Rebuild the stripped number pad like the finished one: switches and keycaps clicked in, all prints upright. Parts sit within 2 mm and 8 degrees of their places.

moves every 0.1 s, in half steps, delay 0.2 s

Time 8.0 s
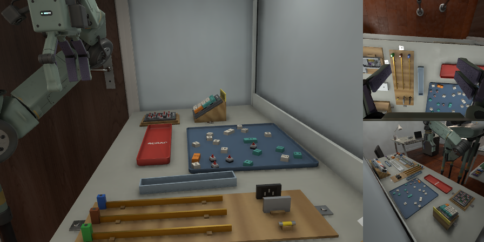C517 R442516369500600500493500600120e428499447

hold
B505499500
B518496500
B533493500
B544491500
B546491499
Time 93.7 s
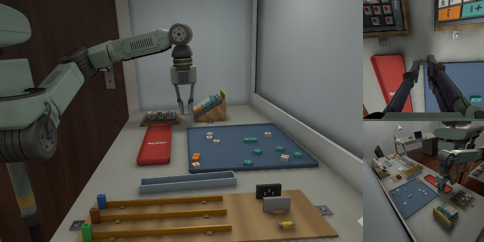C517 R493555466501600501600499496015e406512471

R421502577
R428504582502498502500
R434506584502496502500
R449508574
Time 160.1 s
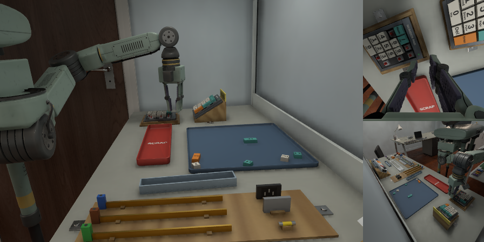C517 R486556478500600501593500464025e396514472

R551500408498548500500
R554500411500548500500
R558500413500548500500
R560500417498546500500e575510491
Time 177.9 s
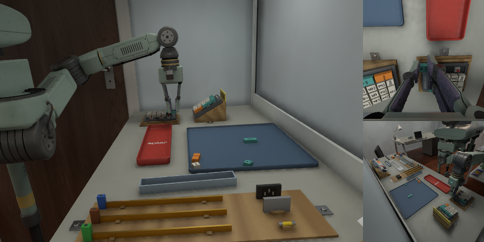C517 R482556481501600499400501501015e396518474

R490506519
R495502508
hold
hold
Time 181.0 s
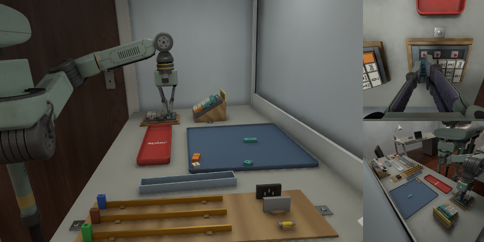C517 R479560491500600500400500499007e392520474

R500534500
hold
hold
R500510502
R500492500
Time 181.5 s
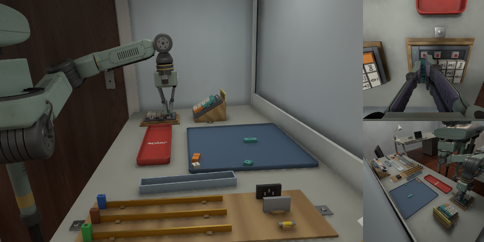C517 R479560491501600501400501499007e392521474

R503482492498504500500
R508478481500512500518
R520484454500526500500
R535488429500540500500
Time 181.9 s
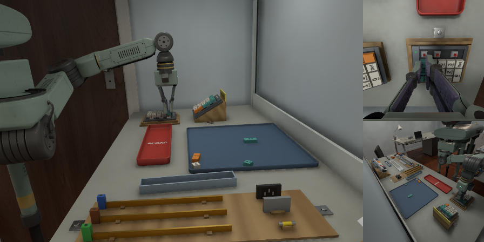C517 R479559490500600500400500500007e392520474

R546490416500548500500
R554494411500552500500
R562498409500554500500
R566500414500554500500
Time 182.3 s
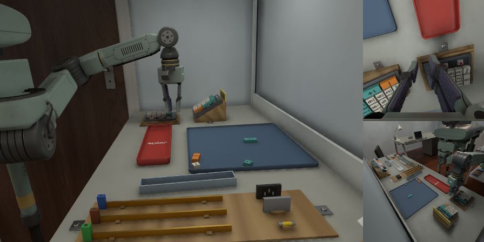C517 R485556476500600500404500527025e398519474

R572500418498556500500
R573500422498556500500
R577502425500556500500
R581502429500554500500
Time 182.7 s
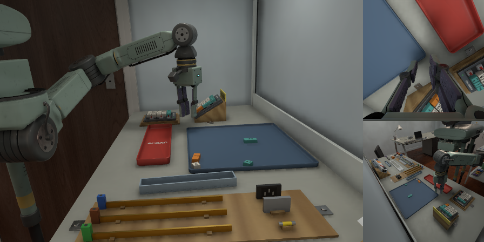C517 R500555457500600500424500564025e414519473

R583502429500554498500
R585504431500554498500
R586508436500552498500
R586514440500550498500
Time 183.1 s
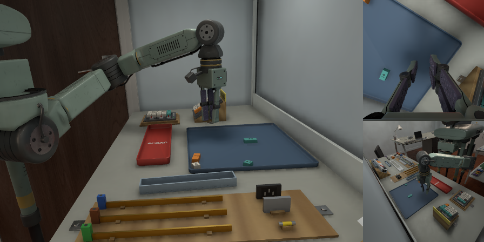C517 R518555440500600500458500591025e435520467

R573518450500542500500
R562520459500534498500
R540516476500520498500
R519512490500508498500
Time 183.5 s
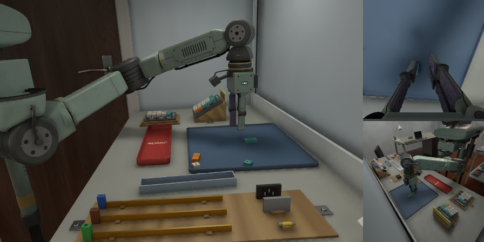C517 R535558427499600500494500600025e454522457

hold
hold
hold
hold
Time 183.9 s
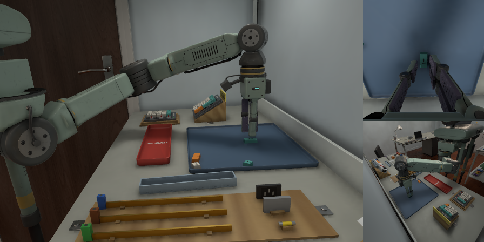C517 R541561423500600500504500600025e459523453

R500508500
R500516500
R500522500
R500522500
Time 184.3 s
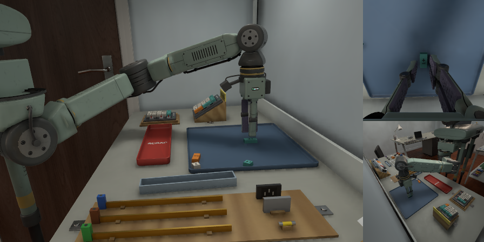C517 R541561423500600500503500600025e459524453

R500514500
R500506502
hold
hold
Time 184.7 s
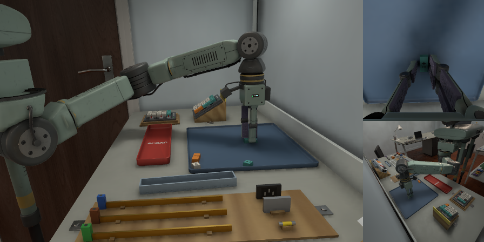C517 R541566423500600500503500600025e459526454

R500500500500502500475
hold
R500500500500500500500
hold
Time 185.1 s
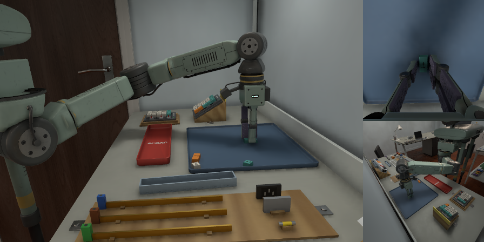C517 R541566423500600500504500600025e458526455

hold
hold
hold
hold
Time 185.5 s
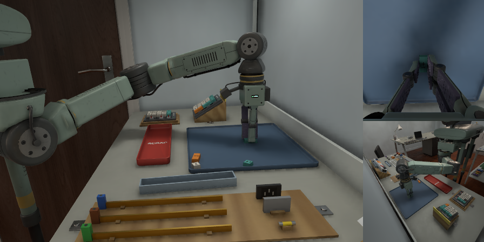C517 R541566423500600500504500600016e458526455

R500488500
R498474500
R496466502500494500500
R489466509500486500500
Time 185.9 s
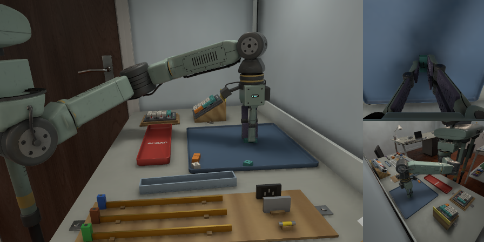C517 R541565423500600500504500600016e459525454

R476470522500468500500
R463476535500450500500
R452482542500436500500
R448488545498432500500
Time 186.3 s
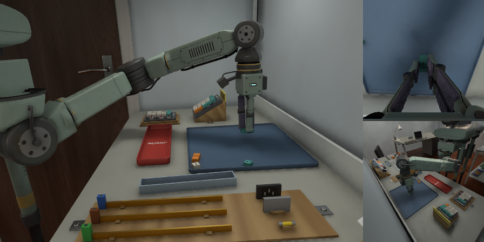C517 R538558426500600500491500600016e456522455

R445494549498428502500
R447498547500430502500
R447502547500428502500e438482524
R445500547500430500500
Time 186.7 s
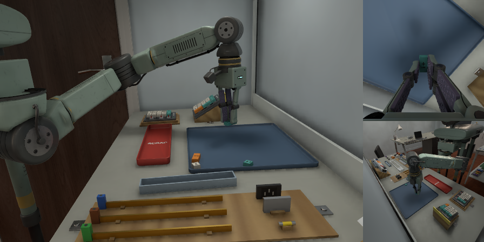C517 R527555436501600500443501582016e444519463

R445500549500428500500
R445500549500428500500
R447500547500428502500
R447500547498428502500
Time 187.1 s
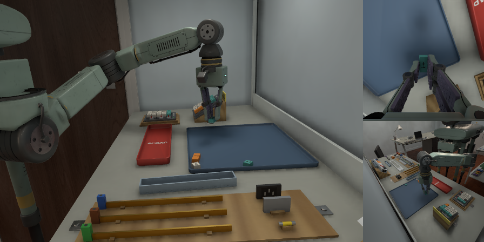C517 R515555446501600500409500541016e429515468

R445500547500428500500
R445500547500430500500
R447500547500430500500
R447500549500428500500e447510509
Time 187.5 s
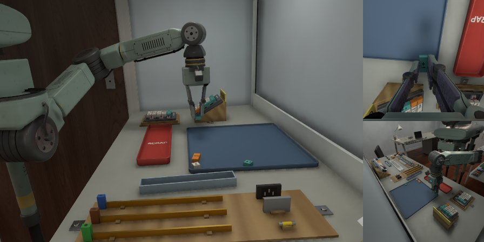C517 R503555457500600500401500486016e415513471

R445498549500428500500e449512507
R447500547500428500500e448498499
R445500547500428502500
R445502547500430502500e452504500
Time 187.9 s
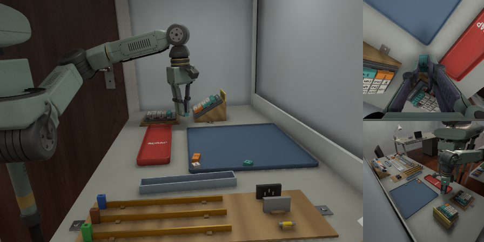C517 R491555468501600500422501437016e403513472

R447504547500430500500e453518504
R450508546500434500500e454510498
R456508540500446500500e461498492
R463506533500456500500e468496493
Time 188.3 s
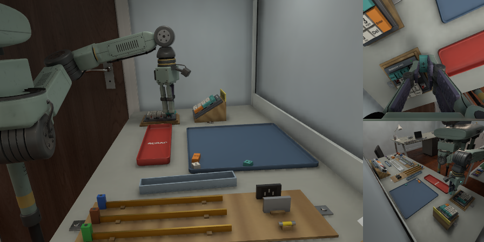C517 R480555479500600500467500406016e391514472

R476506520500472500500
R489506509500488500500
hold
hold
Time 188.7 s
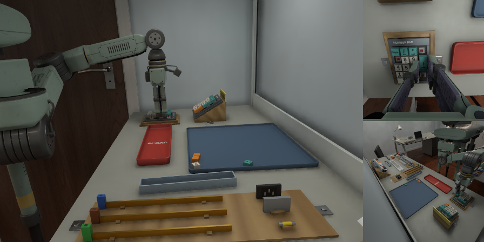C517 R472557486501600500499500400016e384514471

R500500500
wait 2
R498502500
R498506500
R500512502
R500514500
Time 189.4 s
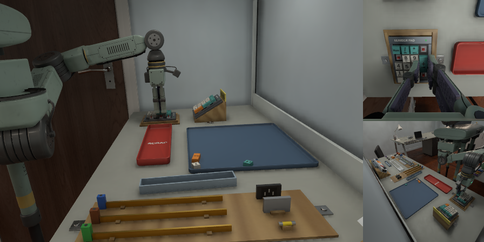C517 R471557486500600500500500400016e383514471

R500510500
R500504500500498500510
R500502500500498500506
hold
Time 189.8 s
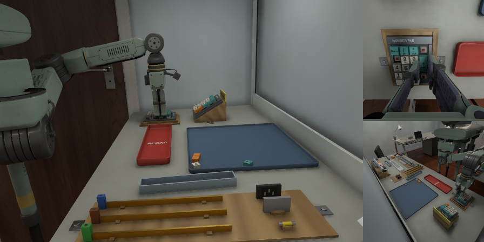C517 R471560486500600500500500400016e383515471

hold
hold
hold
R500498500
R500494500
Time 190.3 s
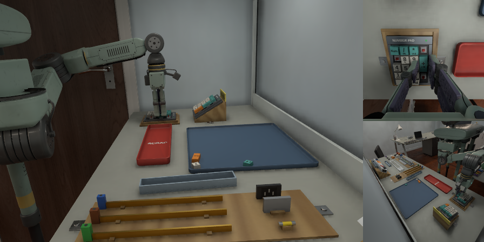C517 R471560486500600500501500400022e383515471

R500494500
R500496500
hold
R502500500500500500486
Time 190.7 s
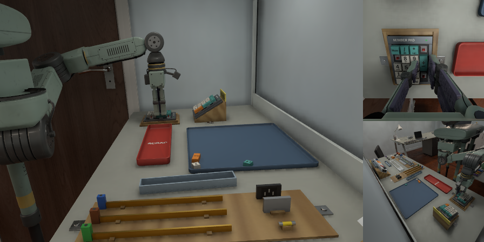C517 R471559486500600500501500400022e383515471

hold
R500500500
hold
hold
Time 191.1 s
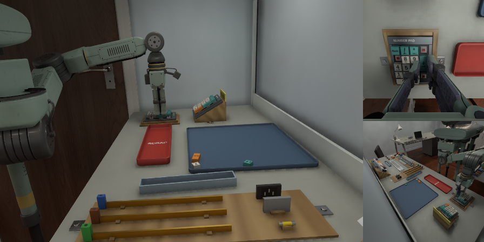C517 R471559486500600500501500400011e383515471

hold
R500506500
R500516500
R500522500
R500530500
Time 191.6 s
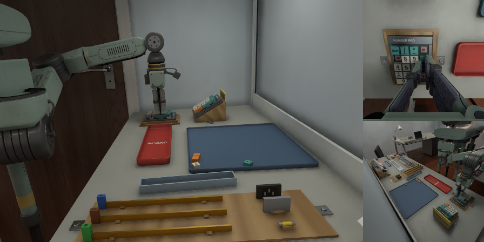C517 R471559486500600500501500400006e383515471

R500534502
R500534502
hold
hold
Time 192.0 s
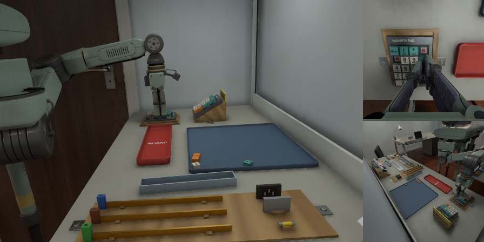C517 R471560486501600501501501400006e383515471

R500512502
R500492500498502502500
R505482494500506502500
R512478483500512500519
R526484458500528500500
R540488435500544500500
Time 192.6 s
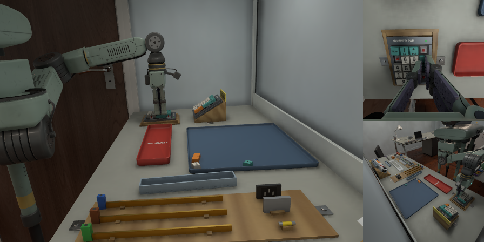C517 R471559486500600500499500400006e384515471

R552492418500556500500
R556496415500560500500
R558498411500562500500
R558500411500562500500
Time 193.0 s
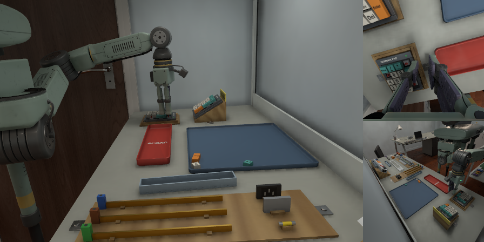C517 R479556473500600500469500405025e391514472

R556500413500560500500
R556500411498560500500
R559500409498562500500
R558502411500562500500
